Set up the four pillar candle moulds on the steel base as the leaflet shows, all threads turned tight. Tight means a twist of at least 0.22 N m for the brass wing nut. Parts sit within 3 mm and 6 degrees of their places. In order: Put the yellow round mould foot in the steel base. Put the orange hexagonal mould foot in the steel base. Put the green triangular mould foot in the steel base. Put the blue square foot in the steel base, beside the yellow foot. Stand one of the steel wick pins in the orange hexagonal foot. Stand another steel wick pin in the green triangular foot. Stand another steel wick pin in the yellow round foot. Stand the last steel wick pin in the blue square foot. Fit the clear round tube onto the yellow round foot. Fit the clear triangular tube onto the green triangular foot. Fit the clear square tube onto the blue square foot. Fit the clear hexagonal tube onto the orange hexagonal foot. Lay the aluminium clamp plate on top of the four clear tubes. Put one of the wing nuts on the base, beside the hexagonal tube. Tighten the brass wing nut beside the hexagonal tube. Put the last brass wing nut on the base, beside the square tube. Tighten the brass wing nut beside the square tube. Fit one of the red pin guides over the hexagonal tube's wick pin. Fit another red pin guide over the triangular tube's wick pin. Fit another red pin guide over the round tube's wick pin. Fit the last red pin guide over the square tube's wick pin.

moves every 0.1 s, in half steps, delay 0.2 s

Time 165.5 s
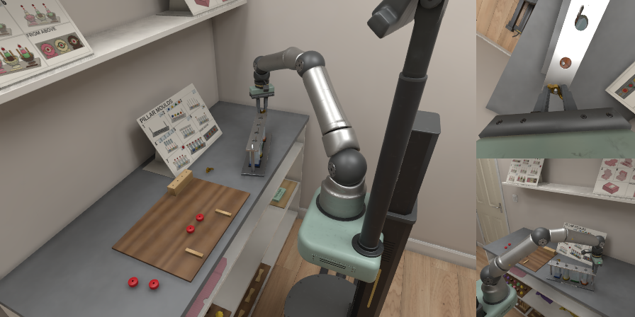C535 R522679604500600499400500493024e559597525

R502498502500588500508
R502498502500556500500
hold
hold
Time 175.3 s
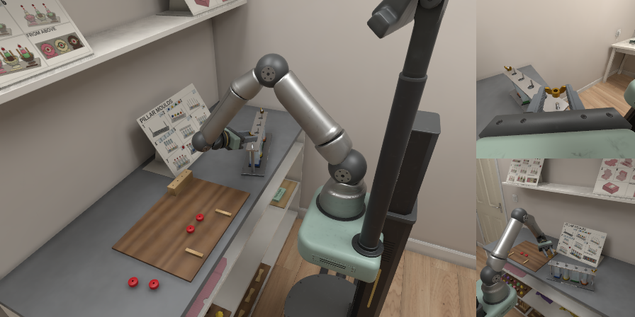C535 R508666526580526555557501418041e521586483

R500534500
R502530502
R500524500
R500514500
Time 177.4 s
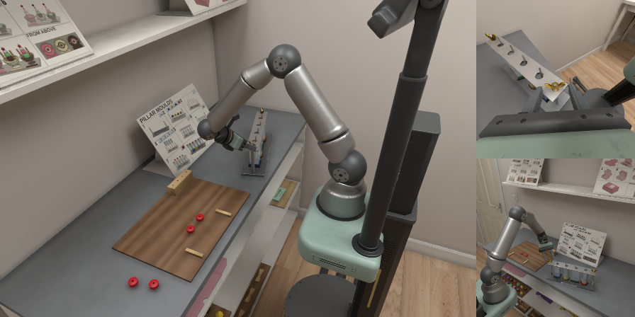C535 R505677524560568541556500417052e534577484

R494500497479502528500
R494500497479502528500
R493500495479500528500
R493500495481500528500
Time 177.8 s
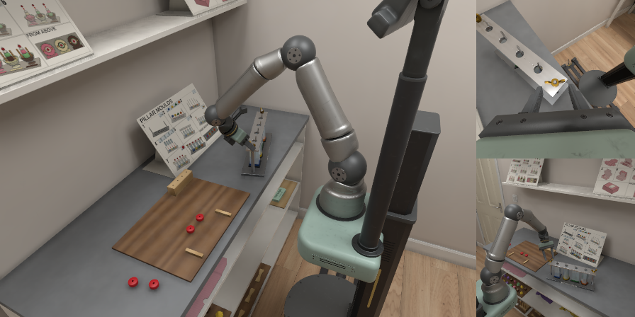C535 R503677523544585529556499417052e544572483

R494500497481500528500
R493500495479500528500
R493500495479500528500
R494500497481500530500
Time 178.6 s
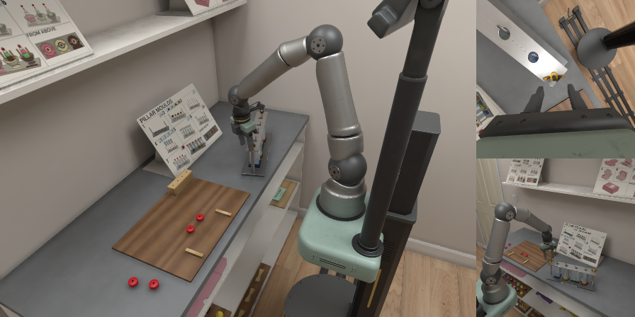C535 R501677521505600503556499417016e561566481

hold
hold
R500500500
hold
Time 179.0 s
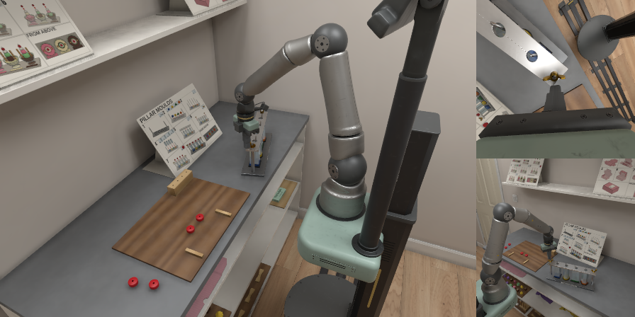C535 R501677521500600500556500417000e562565480

hold
R499502530500508500500
R504502556500516500500
R526502554500518500500
R549500531500518500500
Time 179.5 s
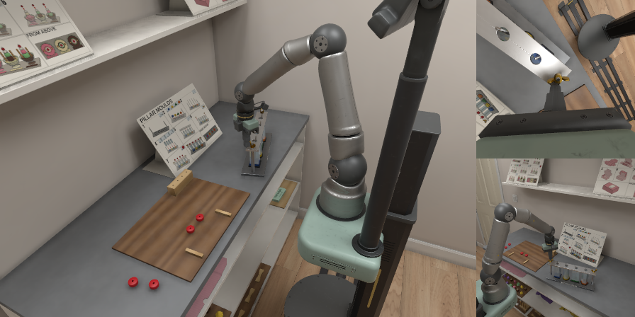C535 R501677527500600500551499414000e561566484

R558500500500518500500
R551500469500518500500
R520500444502518500500
R488500441500518498500
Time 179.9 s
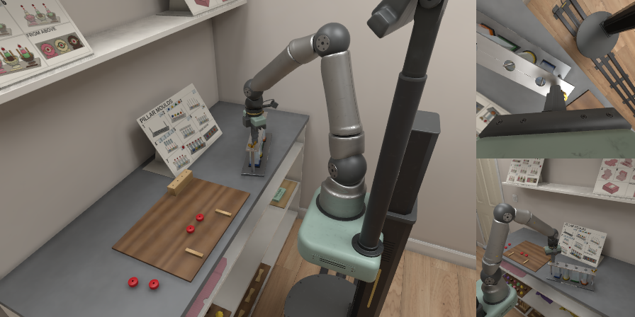C535 R513677526500600500537500407000e566564479

R458500460500516498500
R440500488500516500500
R446502522498518500500e476518543
R467502552498518500500e481520548
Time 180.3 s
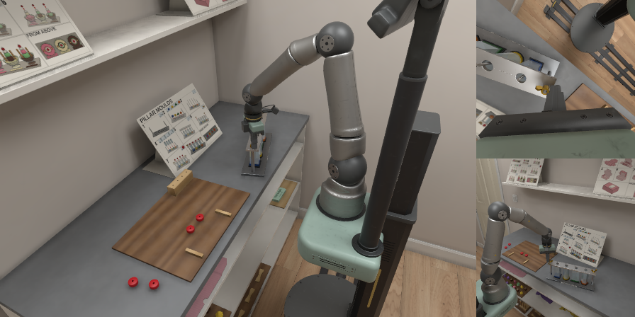C535 R505677520500600500526500404000e563564477

R502500560500518502500e495512533
R531500549502518502500
R556500520500518500500
R559500488500516500500
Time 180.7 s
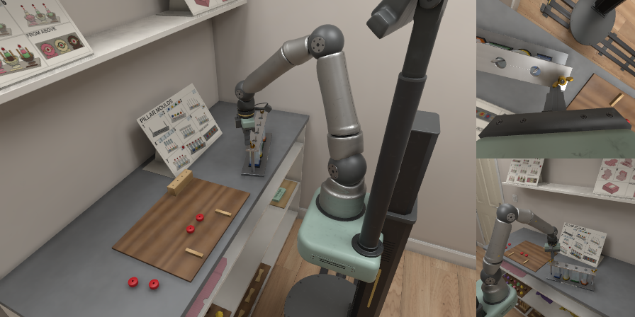C535 R504677530500600500513500401000e562567484

R540500458500516500500
R512500440500518498500
R476502446500518498500
R450500467500518500500
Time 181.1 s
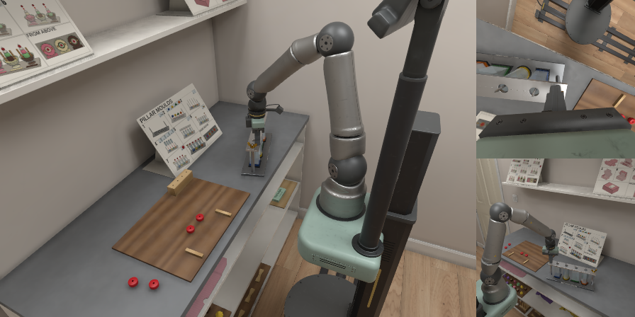C535 R512678522500600500497500400000e566563476

R442500504500516500500
R449500533500516500500
R480502554500518500500
R514502559500518500500
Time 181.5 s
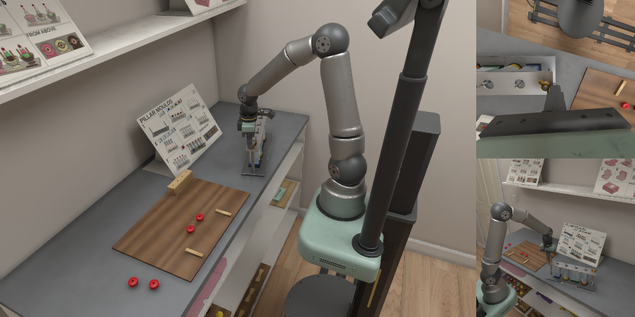C535 R501678524501600500484500401000e561565480

R542500540500518502500
R557500510500518502500
R552500475500518500500
R535500450500516498500
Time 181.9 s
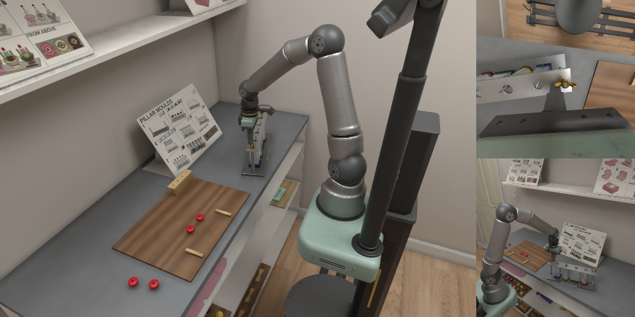C535 R508678531500600499472499404000e563565481

R498500442500516498500
R467500449500518498500
R444502482500518500500
R441500514500516500500
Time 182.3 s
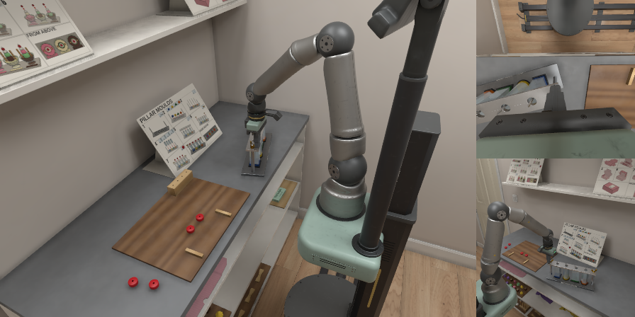C535 R508678520501600500458500409000e564563475

R460502544498516500500
R490502559500518502500
R527500551500518502500
R551500531500518500500
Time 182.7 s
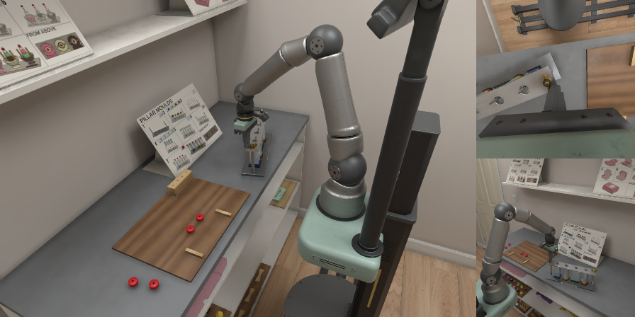C535 R502678529500600500446500416000e559566482

R558500496500518500500
R549500465502518500500
R520500446502516498500
R486500441500516498500
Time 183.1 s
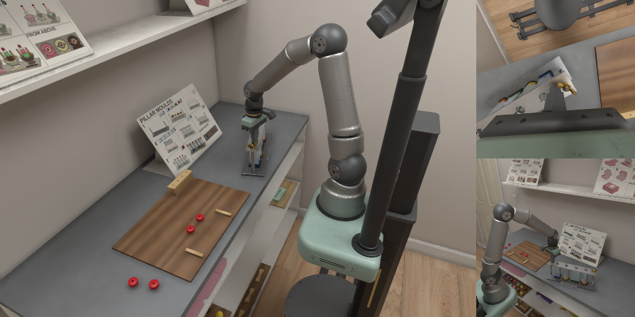C535 R512678528500600500436500423000e563564477

R454502463498518500500
R441500490498518500500
R449500527500516500500
R467500550500516500500e478516542
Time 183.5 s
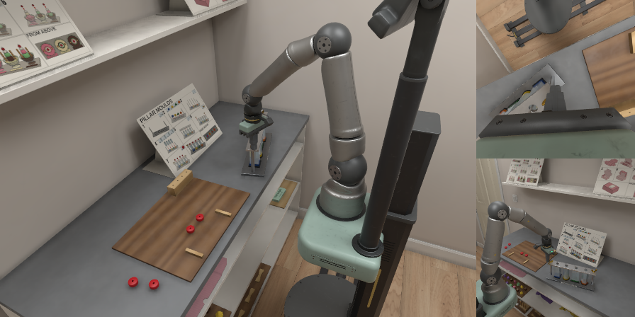C535 R503678521501600499426500433000e561564476

R484500538
R495502515
hold
hold
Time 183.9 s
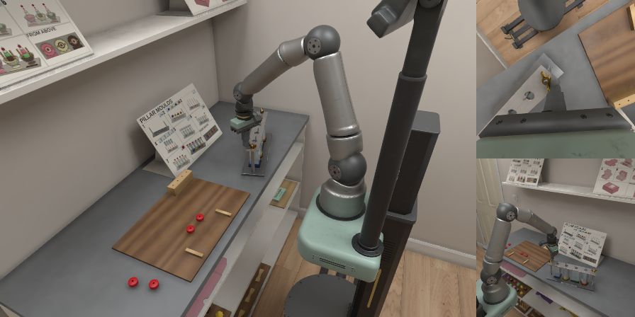C535 R500678527500600499422500438000e558567482

hold
hold
R500484500
R502468500
R514472497
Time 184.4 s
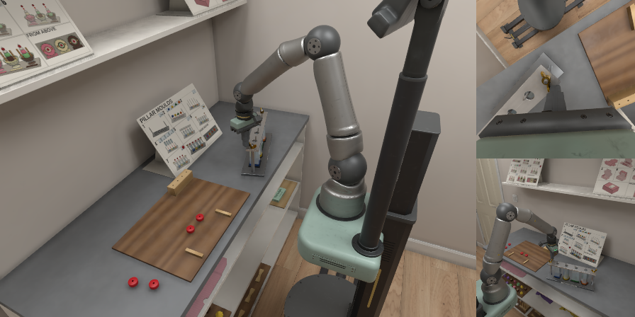C535 R500678527500600499422500437000e558566481

R524486496500498500523
R529498493500496500500
R527506493500496500500
R518514496
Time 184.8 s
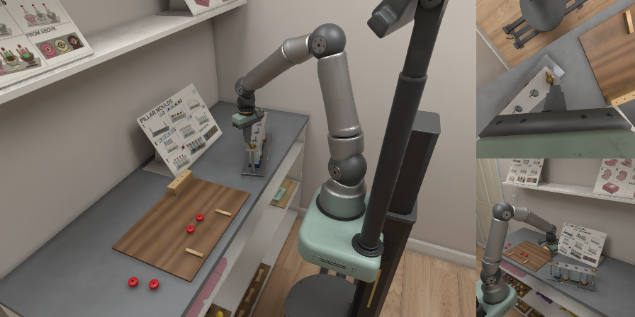C535 R504673526500600500423500437023e562564477

R506520499500502500500
R500522500500514500500
R500520500500532500500
R500514500500558500500
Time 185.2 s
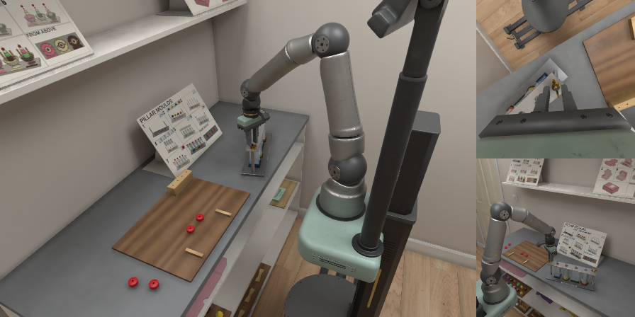C535 R507677525500600500421500439023e561564478

R500504500500580500500
R500500500500588500500
R500500500500590500500
R500500500500590498500
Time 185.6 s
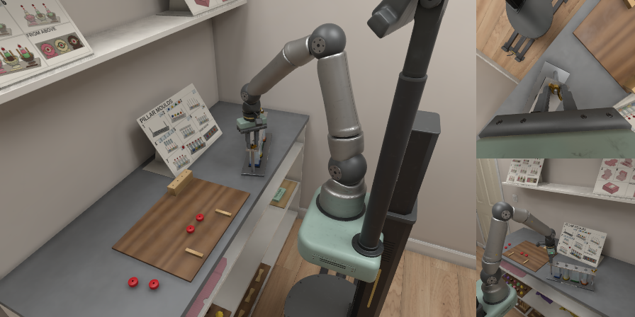C535 R507679525500600500402500481023e560565477

R500500500500590498497
R500500502500590500508
R500500502502584500490
R500500502502554500509
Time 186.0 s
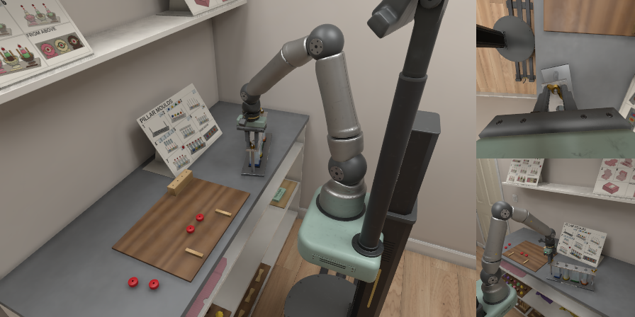C535 R507679525500600499411501546023e558565476

hold
hold
R500500500500504500500
hold
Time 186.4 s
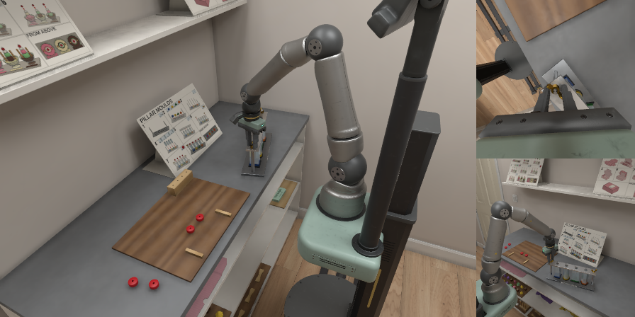C535 R507679525500600500430500571023e557565475

hold
hold
R500500500500500500500
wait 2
R500500500500548500500
R500500500500586500500
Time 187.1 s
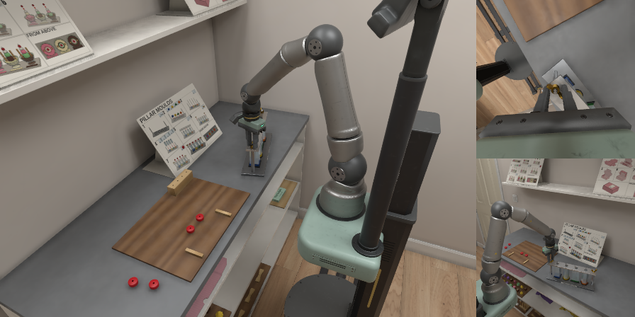C535 R507679525500600500431500572023e557565475

R500500498500564500500
hold
R500500500500508500494
hold
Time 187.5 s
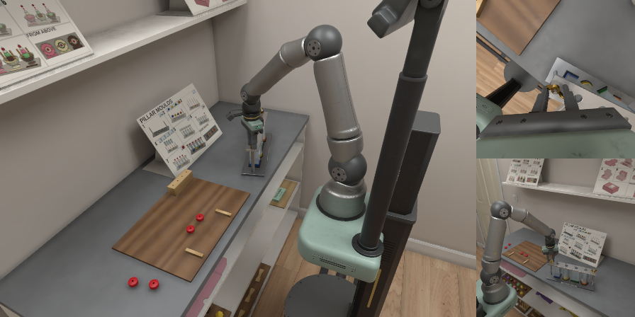C535 R507679525500600500463500593027e556565474

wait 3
R500500500500506500510
R500500500500506500507
hold
hold
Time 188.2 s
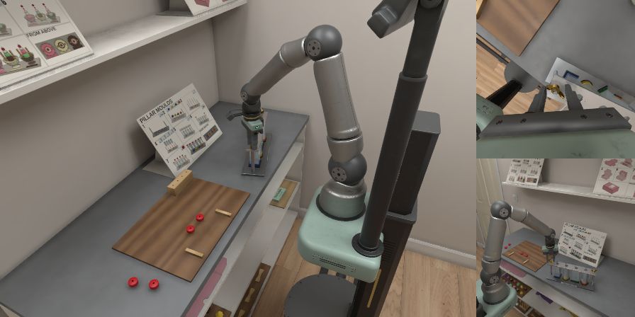C535 R507679525500600500465500594034e556565474

R500490500
R500472500
R492462485500498500510
R476468458500494500500
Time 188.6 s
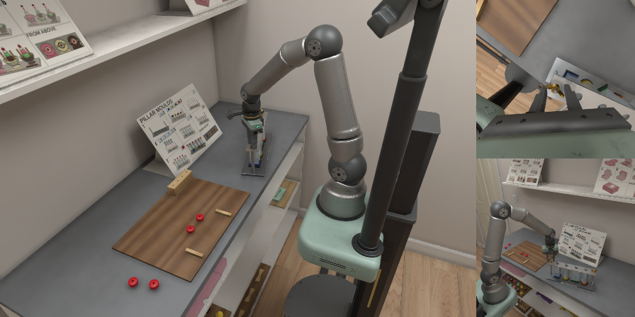C535 R507676525500600500466500594034e558564473

R461482432500486500500
R453498416500474500500
R451506413500466500500
R451510417500464500500
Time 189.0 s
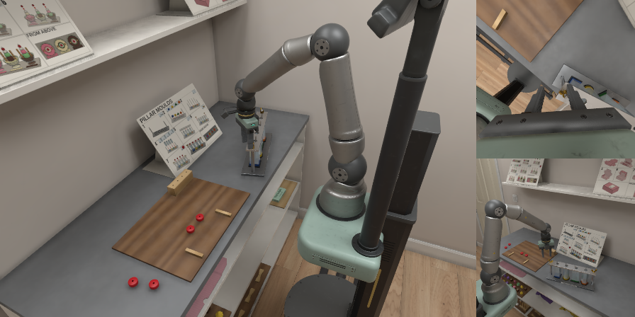C535 R499672512500600500455500590044e559563467

R454514420500462500500
R456516422498460500500e482506500
R456516422498460500500e480506502
R454516422500462500500
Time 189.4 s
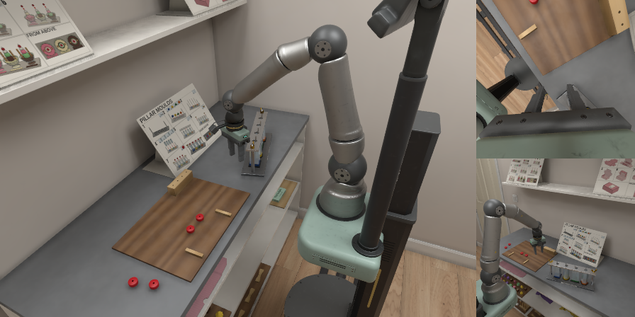C535 R489675494500600500432500573044e556563465

R454516420500462500500
R454516420498462500500
R456516422500462502500
R456518422500462502500
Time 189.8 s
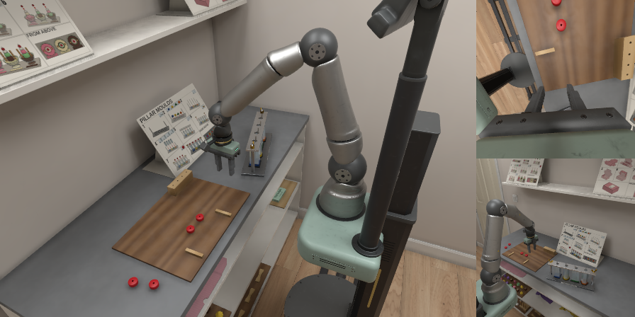C535 R478678477501600500413501550044e549565465

R454516420500460500500
R454516422500460500500
R456518422498462500500
R455516420498462500500
